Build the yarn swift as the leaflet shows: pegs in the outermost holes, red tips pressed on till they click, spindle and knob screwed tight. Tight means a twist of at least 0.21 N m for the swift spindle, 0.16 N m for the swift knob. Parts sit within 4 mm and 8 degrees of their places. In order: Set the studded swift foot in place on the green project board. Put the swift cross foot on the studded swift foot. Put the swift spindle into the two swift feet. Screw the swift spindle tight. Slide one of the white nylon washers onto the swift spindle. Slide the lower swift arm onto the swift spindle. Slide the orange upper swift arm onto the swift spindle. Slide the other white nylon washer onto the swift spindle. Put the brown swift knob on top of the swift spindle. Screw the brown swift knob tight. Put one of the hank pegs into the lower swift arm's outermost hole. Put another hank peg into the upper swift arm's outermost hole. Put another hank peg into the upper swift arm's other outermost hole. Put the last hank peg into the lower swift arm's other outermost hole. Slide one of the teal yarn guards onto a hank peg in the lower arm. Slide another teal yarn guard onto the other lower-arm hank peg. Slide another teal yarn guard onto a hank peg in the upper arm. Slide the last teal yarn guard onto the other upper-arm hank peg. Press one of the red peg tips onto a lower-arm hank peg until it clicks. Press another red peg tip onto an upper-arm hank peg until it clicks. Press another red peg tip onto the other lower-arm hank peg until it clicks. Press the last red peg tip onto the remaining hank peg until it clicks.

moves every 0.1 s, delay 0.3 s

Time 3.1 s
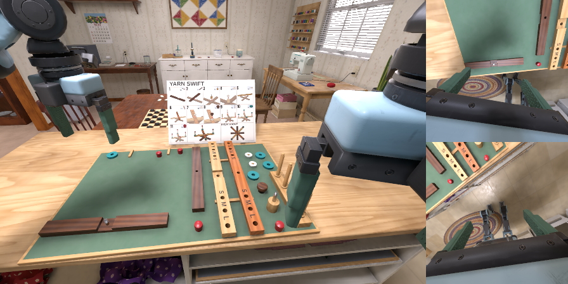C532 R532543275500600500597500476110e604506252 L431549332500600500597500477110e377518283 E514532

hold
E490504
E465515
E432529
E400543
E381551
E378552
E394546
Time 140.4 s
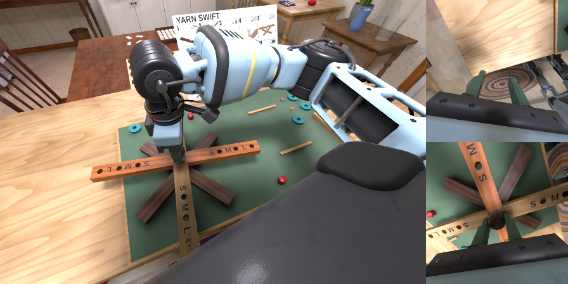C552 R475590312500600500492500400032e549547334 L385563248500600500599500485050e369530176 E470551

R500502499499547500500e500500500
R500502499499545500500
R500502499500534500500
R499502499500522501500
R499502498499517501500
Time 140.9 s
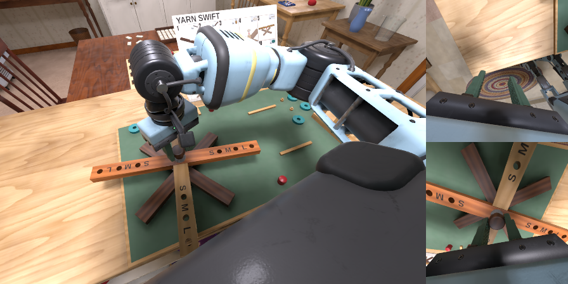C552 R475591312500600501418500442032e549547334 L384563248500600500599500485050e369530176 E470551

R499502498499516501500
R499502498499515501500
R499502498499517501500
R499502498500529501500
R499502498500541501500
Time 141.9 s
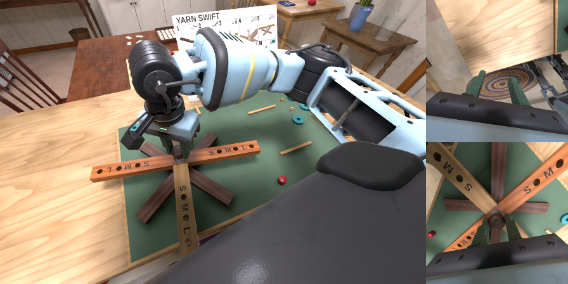C552 R476591312500600500410500544033e549549334 L384563248500600500599500485050e369530176 E470551

R500500500499500500500
hold
R500500500500500500500
Re499497500
hold
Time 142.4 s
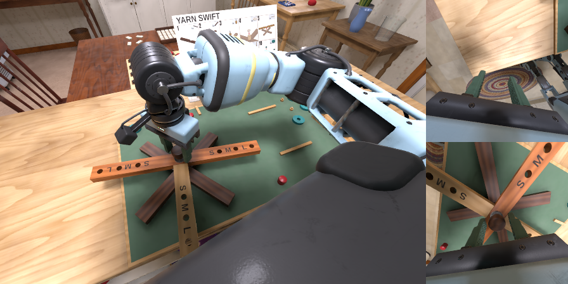C552 R475591312500600500414500552048e549550334 L384563248500600500599500485050e369530176 E470551

R500500500
R500500500500496500500
R500500500500477500500
R500499500500457500500
R500499500500448499500
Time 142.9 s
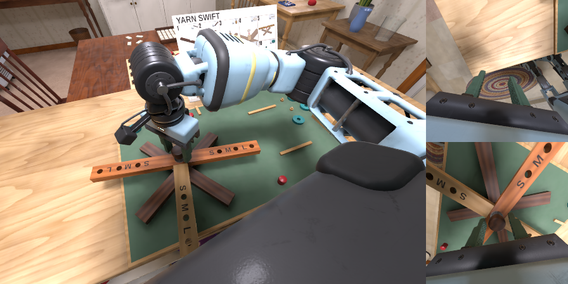C552 R475591312500600500413500550048e549549334 L385563248500600500599500485050e369530176 E470551

R500499500500446499500
R500499500500445500500e499495500
R500499500500445500500
R500499500500445500500
R500500500500446500500
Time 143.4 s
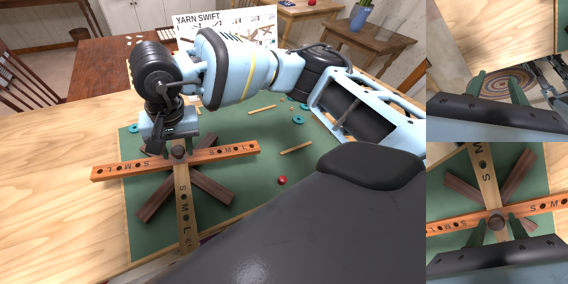C552 R475591312500600500408500460048e549548334 L385563248500600500599500485050e369530176 E470551

R500500500500446500500
R500500500500446500500
R500500500500445500500
R500500500500445500500e500496500
R499500500500446499500
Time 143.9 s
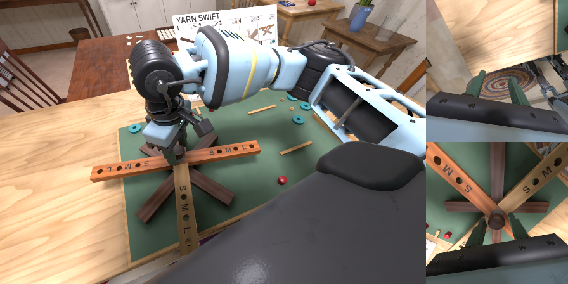C552 R475590312500600500487500401048e549547334 L385563248500600500599500485050e369530177 E470551

R500500500501446499500
R500500500500445500500
R500500500500446500500
R500500500500446500500
R500500500500445499500
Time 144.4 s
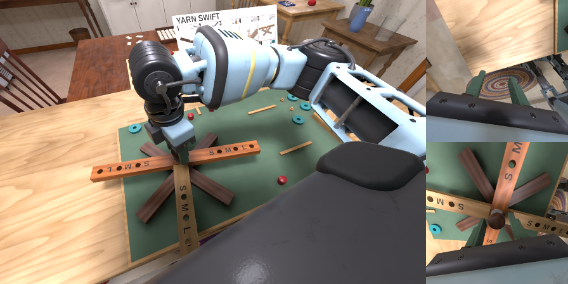C552 R475591312500600500579500438048e549547334 L384563248500600500599500485050e369530177 E470551

R500500500500445499500e499496500
R500500500500446499500
R500500500500446500500
R500500500500446500500
R500500500500446500500
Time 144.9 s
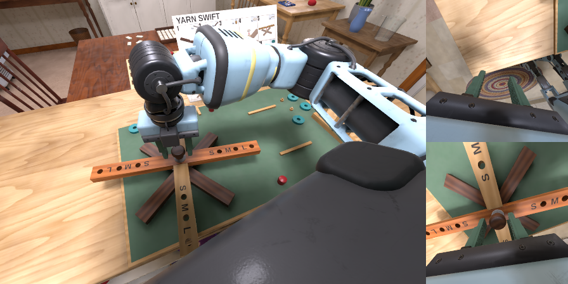C552 R475591312500600500593500536048e549546334 L384563248500600500599500485050e369530177 E470551

R500500500500445499500
R500500500500445499500
R500500500500449500500e499496500
R500500500500469500500
R500500500500489500500
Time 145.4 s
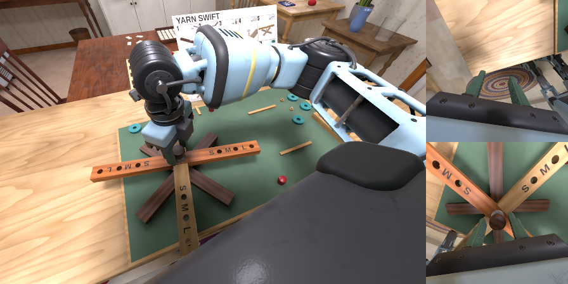C552 R475591312500600500517500598048e549546334 L384563248500600500599500485050e369530176 E470551

hold
R500500500500500500460
R500500500500501500460
R500500500500501500460
R500500500500500500466
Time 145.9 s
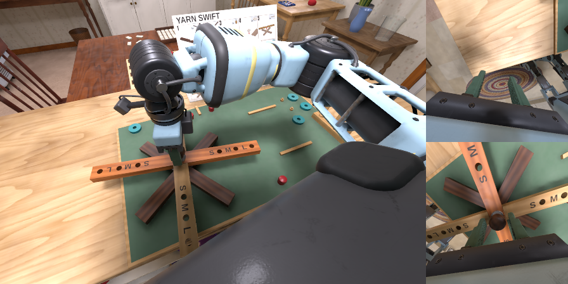C552 R475590312500600500489500599046e549545334 L385563248500600500599500485050e369530176 E470551

hold
hold
R500501500500523500500
R500501500500546500500
R500502500500554500500
R500502499500554501500
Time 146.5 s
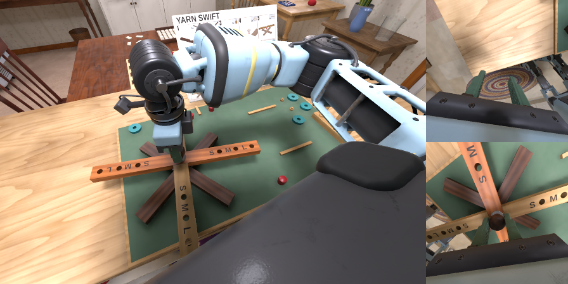C552 R475590312500600500494500600032e549545334 L385563248500600500599500485050e369530176 E470551

R500503499500554501500
R500503499500552500500
R500503499499539500500
R500503498499526500500e500499500
R499503498500519500500
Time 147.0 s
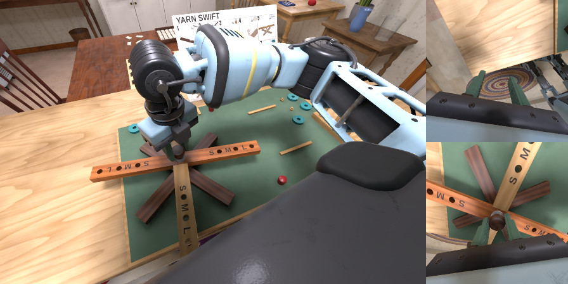C552 R475590312500600501581500559032e549546334 L384563248500600500599500485050e369530177 E470551

R499503498500518501500
R499503498499518501500
R499503498499520500500
R499503498499533501500
R499503498499546501500
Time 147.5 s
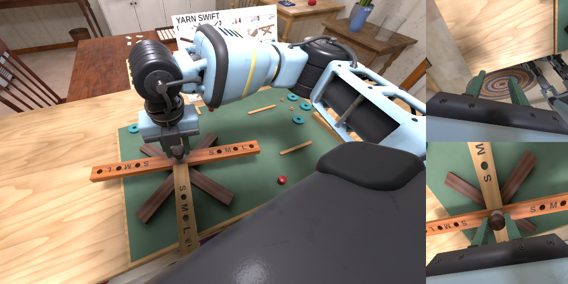C552 R475591312500600501599500515032e549546334 L384563248500600500599500485050e369530176 E470551

R499503498499552501500
R499503498500554501500
R498503498500555501500
R498503499500555501500e500500500
R498503499500554501500
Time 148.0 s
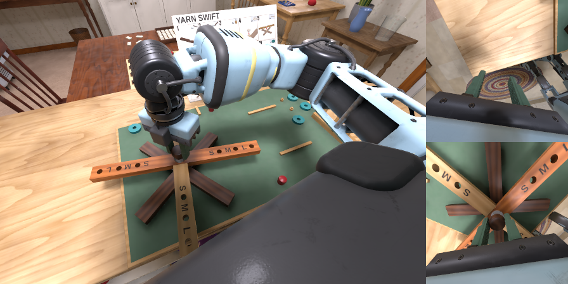C552 R476591312500600500582500442032e549547334 L384563248500600500599500485050e368530176 E470551

R498503499500554502500
R498503499500554502500
R498503500500555501500
R498503500500555500500
R498503500500554501500
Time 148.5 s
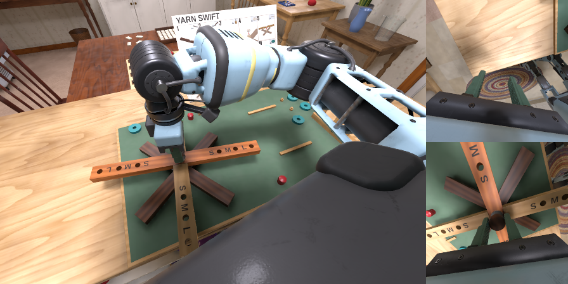C552 R476591312500600500492500400032e549548334 L384563248500600500599500485050e368530177 E470551

R498503500500554501500e500501500
R498503501500555501500
R498503501500555501500
R498503501500555501500
R499503501500554501500
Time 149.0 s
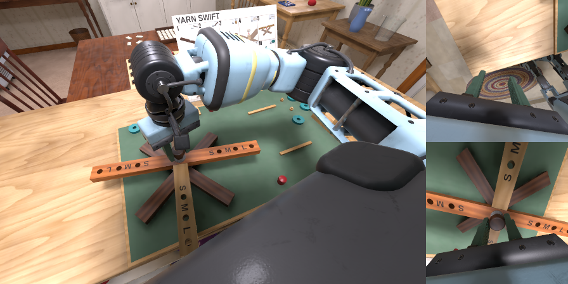C552 R476591312500600500411500455032e549548334 L384563248500600500599500485050e368530177 E470551

R499503501500551501516
R499503501500532501500
R500503501500511501500
hold
R500500500500500500500
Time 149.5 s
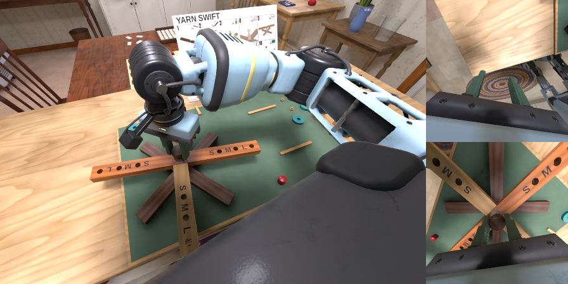C552 R475591312500600500412500548041e549550334 L385563248500600500599500485050e369530177 E470551

hold
hold
hold
R500499500500477500500
R500499500500454500500e502493501
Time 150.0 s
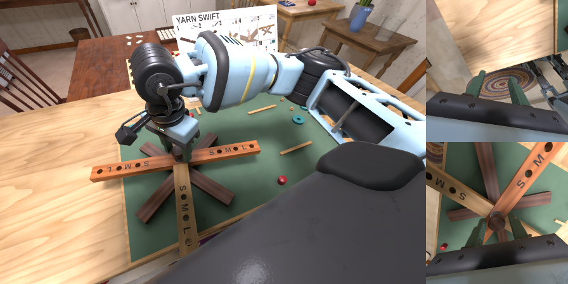C552 R475592312500600500414500552048e549550334 L385563248500600500599500485050e369530176 E470551

R500499500500446500500
R500499500500446499500
R500499500500446499500
R500499500500446500500
R500499500500445500500
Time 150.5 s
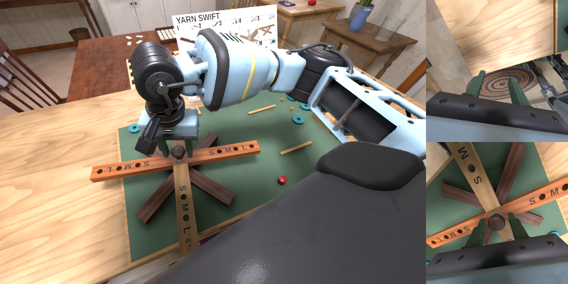C552 R475591312500600500402500480048e549548334 L385563248500600500599500485050e369530177 E470551

R500499500500445500500
R500500500500446500500
R500500500500446500500
R500500500500446500500
R500500500500445500500e500495500
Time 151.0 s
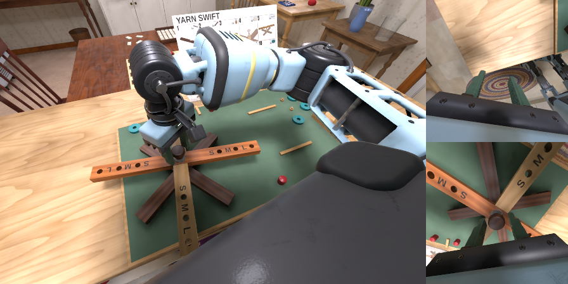C552 R475591312500600500467500406048e549548334 L385563248500600500599500485050e369530177 E470551

R500500500500445500500
R500500500500446500500
R500501500500446499500
R500500500501446499500
R500500500500446500500
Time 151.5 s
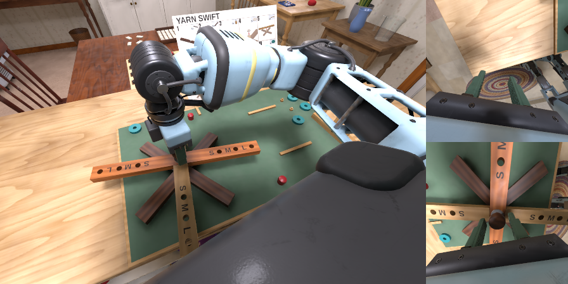C552 R475591312499600500564500423048e549547334 L384563248500600500599500485050e369530177 E470551

R500500500500445500500
R500500500500445499500
R500500500500446499500e501496501
R500500500500446500500
R500500500500446500500
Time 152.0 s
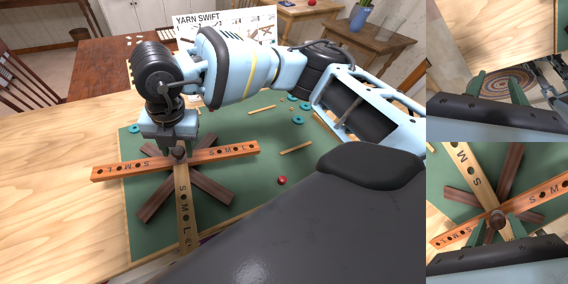C552 R475591312500600500599500516048e549547334 L384563248500600500599500485050e369530176 E470551

R500500500500446500500
R500500500500445499500
R500500500500445499500
R500500500500450500500
R500500500500469500500
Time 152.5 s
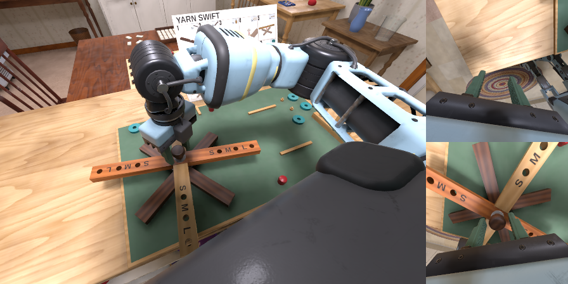C552 R475591312500600500537500593048e549546334 L385562248500600500599500485050e369530176 E470551

R500500500501489500500
hold
R500500499500500500460
R500500500500500500460e500496500
R500500500500500500461
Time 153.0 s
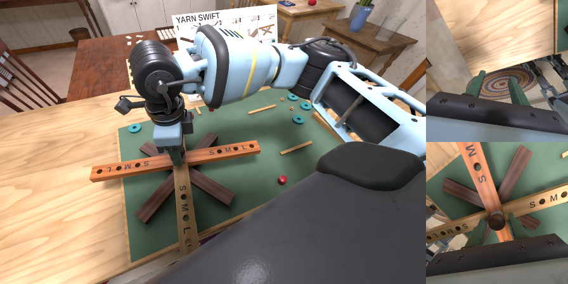C552 R475591312500600501490499599048e549546334 L385562248500600500599500485050e369530177 E470551

hold
hold
hold
R500501500500523500500
R500501500500546500500
R500502500500554501500
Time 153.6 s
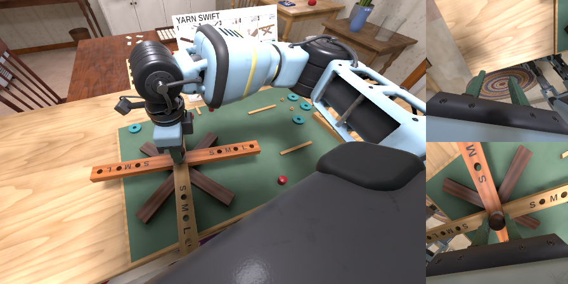C552 R475591312500600500490500599032e550545334 L385563248500600500599500485050e369530176 E470551

R500502500500554501500
R500502499499554501500
R500503499499554501500e501501500
R500503499500554501500
R499503499499555501500
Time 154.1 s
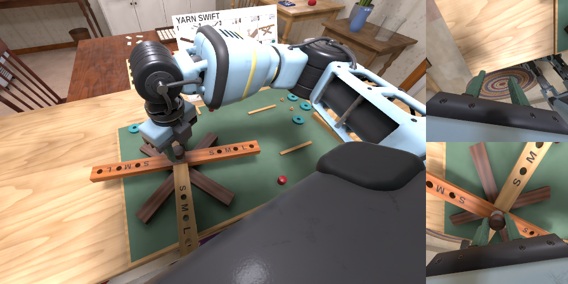C552 R475591312500600501575500566032e549546334 L384563248500600500599500485050e369530177 E470551

R499503499499555501500
R499503499499554501500
R499503499500554501500
R499503499500554501500
R499503499500554502500e501501500
